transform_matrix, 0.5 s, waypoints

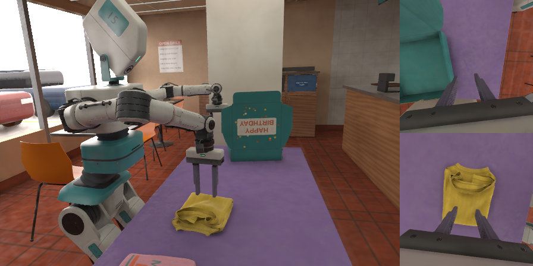R 461 -124 78, 0 0 -100, -99 15 0, 54. L 404 582 144, -1 -1 -100, -99 -17 1, 49. Base. Camera 643 -1042 529, -20 95 -23, 98 20 -4
right matrix: -0.146 -0.989 -0.004 0.461 -0.989 0.146 -0.001 -0.124 0.001 0.004 -1.000 0.078; gripper: 0.054
left matrix: 0.169 -0.986 -0.011 0.404 -0.986 -0.169 -0.010 0.582 0.008 0.013 -1.000 0.144; gripper: 0.049
base: 0.000 0.000 0.000

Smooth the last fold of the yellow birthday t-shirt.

right matrix: -0.145 -0.989 -0.004 0.461 -0.989 0.145 0.000 -0.125 0.001 0.004 -1.000 0.073
left matrix: 0.172 -0.985 -0.003 0.471 -0.985 -0.172 -0.001 0.598 0.000 0.003 -1.000 0.123
